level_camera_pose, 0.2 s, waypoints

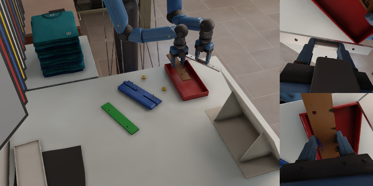R 219 1115 1366, 0 100 0, 95 0 30, 49. L 362 1090 1376, 2 100 -4, -75 4 66, 59. Camera 1186, 0 70 71, 100 0 0
R555779591500600500595500530049 L590772594502600496425504566059

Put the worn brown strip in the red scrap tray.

R556779590500600500595500530039 L590772594502600496425504566049
